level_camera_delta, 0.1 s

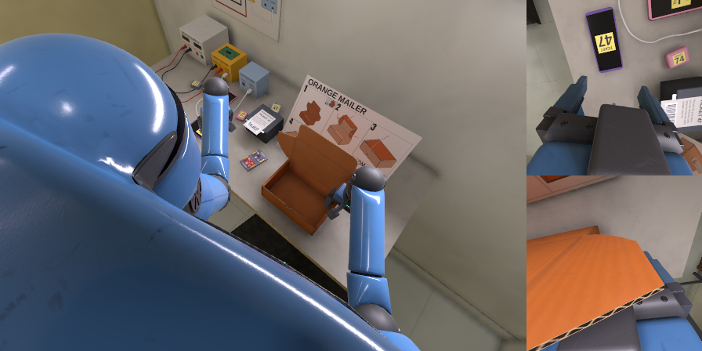R 266 761 285, 0 100 0, 74 0 -67, 94. L -169 746 627, -17 96 21, 88 5 48, 94. Base. Camera 1676, 2 88 48, 100 -2 0

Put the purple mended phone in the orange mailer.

R500500500500500500500 L477509516507474501500
